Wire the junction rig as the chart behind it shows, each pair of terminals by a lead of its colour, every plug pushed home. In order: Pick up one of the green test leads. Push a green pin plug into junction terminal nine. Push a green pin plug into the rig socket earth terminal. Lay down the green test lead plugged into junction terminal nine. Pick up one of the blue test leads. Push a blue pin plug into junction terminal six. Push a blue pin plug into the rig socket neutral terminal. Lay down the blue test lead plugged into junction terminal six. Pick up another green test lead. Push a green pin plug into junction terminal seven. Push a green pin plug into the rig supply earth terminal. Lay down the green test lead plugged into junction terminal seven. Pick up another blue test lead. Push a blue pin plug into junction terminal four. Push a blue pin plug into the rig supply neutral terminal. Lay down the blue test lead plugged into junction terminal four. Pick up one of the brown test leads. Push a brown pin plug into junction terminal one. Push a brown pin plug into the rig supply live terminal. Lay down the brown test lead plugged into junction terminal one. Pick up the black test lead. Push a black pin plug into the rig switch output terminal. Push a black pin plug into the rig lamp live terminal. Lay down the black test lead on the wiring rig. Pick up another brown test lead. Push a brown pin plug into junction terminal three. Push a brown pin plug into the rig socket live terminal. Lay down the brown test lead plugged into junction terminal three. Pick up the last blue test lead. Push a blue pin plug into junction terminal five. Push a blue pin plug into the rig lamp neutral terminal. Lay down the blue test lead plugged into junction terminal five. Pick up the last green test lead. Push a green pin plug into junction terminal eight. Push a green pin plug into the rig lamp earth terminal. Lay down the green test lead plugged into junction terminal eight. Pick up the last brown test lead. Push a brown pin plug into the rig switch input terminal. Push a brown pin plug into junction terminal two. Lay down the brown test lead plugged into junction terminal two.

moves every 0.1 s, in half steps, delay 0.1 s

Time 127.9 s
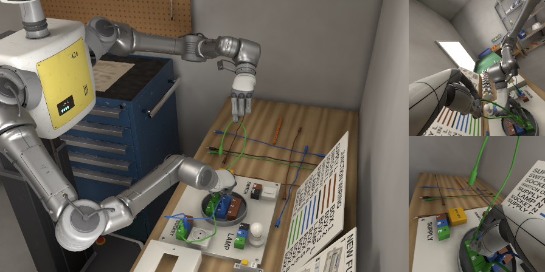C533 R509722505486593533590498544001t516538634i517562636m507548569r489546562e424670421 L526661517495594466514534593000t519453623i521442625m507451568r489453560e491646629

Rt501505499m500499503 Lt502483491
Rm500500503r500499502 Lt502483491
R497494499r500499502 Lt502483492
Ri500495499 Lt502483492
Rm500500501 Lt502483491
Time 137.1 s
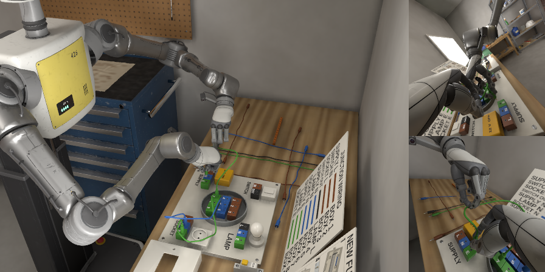C533 R501714525492594534596498527000t517540633i518560635m507548568r489547560e426677430 L511702539495594466514534593000t519453623i521442625m507451568r489453560e468659650

Rt503535482 L497498497t502483491
Rt503535482 Lt502483491
Rt503535482 Lt502483491
Rt503535482 Lt502483491
R497504499t503535482 Lt502483492
R497512499t503535483 Lt502483492
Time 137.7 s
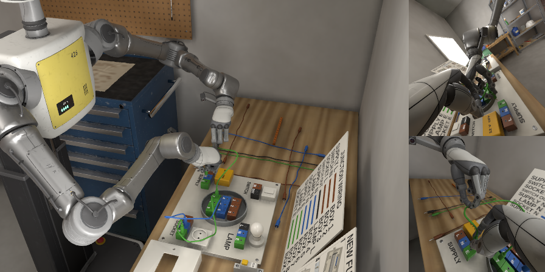C533 R501714525492594534596498527000t517540633i518560635m507548568r489547560e426677430 L511702539495594466514534593000t519453623i521442625m507451568r489453560e468659650

R497518499t503535483 Lt502483491
R497520499t503535482 Lt502483491
R497518499t503535482 Lt502483491
R497514499t503535482 Lt502483491
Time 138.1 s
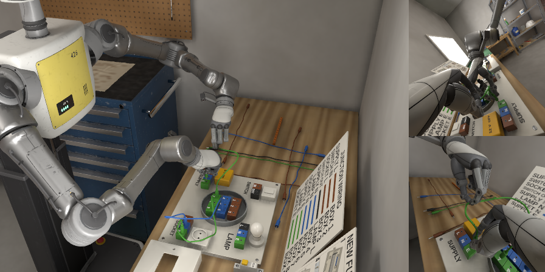C533 R501718525492594534596498527000t517539634i518560635m507548568r489547560e424679431 L511702539495594466514534593000t519453623i521442625m507451568r489453560e468659650

R497512499t503535482 Lt502483491
R497510499t503535483 Lt502483492
Rt503535483 Lt502483492
Rt503535483 Lt502483491
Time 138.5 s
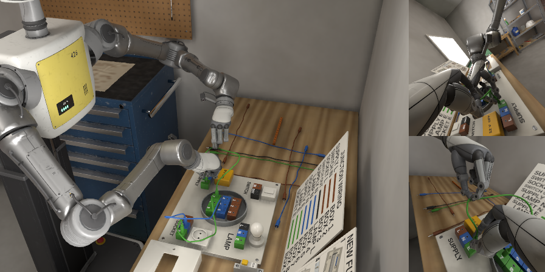C533 R501720525492594534596498527000t517540634i518560635m507548568r489547560e424680432 L510702539495594466514534593000t519453623i521442625m507451568r489453560e468659650

Rt503535483 Lt502483491
Rt503535483 Lt502483491
Rt504536481i508463477 Lt502483491
R497506497t504538480i508461476 Lt502483491
R497512497t504538480 Lt502483492
